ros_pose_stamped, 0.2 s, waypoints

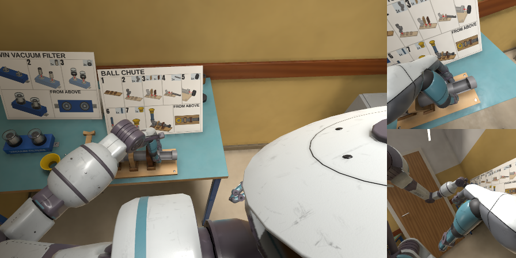R 187 -75 1005, -52 79 -32, 70 61 38, 119, tips 21 -14 152, 30 130 154, 6 130 154. L 505 202 871, -23 -27 -93, -97 0 24, 32, tips 23 -28 153, 30 -81 154, 7 -81 154. Base. Camera -41 171 1803, 57 -11 -81, -12 -99 5
right_pose: {position: {x: 0.1867, y: -0.0750, z: 1.0050}, orientation: {x: -0.233, y: -0.779, z: -0.376, w: 0.444}}
right_gripper: {position: 0.1190}
right_thumb: {thumb_x: 0.0213, thumb_y: -0.0136, thumb_z: 0.1519}
right_index: {index_x: 0.0299, index_y: 0.1297, index_z: 0.1536}
right_middle: {middle_x: 0.0058, middle_y: 0.1303, middle_z: 0.1545}
left_pose: {position: {x: 0.5051, y: 0.2016, z: 0.8707}, orientation: {x: 0.708, y: -0.682, z: 0.012, w: 0.183}}
left_gripper: {position: 0.0325}
left_thumb: {thumb_x: 0.0227, thumb_y: -0.0282, thumb_z: 0.1531}
left_index: {index_x: 0.0301, index_y: -0.0815, index_z: 0.1542}
left_middle: {middle_x: 0.0067, middle_y: -0.0808, middle_z: 0.1544}
base: {forward: 0.0000, left: 0.0000, turn_left: 0.000}

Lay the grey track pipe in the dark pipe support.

right_pose: {position: {x: 0.1866, y: -0.0749, z: 1.0050}, orientation: {x: -0.233, y: -0.779, z: -0.376, w: 0.444}}
right_thumb: {thumb_x: 0.0212, thumb_y: -0.0135, thumb_z: 0.1519}
right_index: {index_x: 0.0300, index_y: 0.1295, index_z: 0.1536}
right_middle: {middle_x: 0.0057, middle_y: 0.1302, middle_z: 0.1545}
left_pose: {position: {x: 0.5050, y: 0.2019, z: 0.8709}, orientation: {x: 0.708, y: -0.682, z: 0.011, w: 0.182}}
left_gripper: {position: 0.0180}
left_thumb: {thumb_x: 0.0227, thumb_y: -0.0417, thumb_z: 0.1505}
left_index: {index_x: 0.0296, index_y: -0.0745, index_z: 0.1522}
left_middle: {middle_x: 0.0067, middle_y: -0.0743, middle_z: 0.1519}
base: {forward: 0.0000, left: 0.0002, turn_left: 0.000}
